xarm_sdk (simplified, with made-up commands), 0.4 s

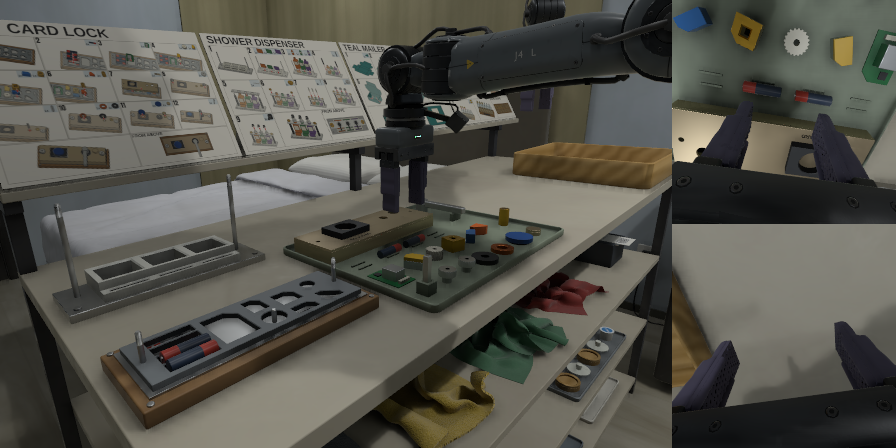R 428 -346 221, 0 0 -100, 0 100 0, 94. L 403 207 91, 0 0 -100, 0 100 0, 59. Base. Camera -42 778 271, 70 -65 -29, -69 -73 -3
right.set_servo_cartesian([428.2, -345.5, 221.5, -180.0, 0.0, 180.0])
right.set_gripper_position(850)
left.set_servo_cartesian([403.1, 207.0, 90.9, 179.9, 0.0, -179.9])
left.set_gripper_position(533)
base.move(0.0, 0.0, 0.0)

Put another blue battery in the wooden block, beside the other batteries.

left.set_servo_cartesian([409.8, 173.5, 52.4, 180.2, 0.1, -179.9])
base.move(-0.1, 0.0, 0.0)
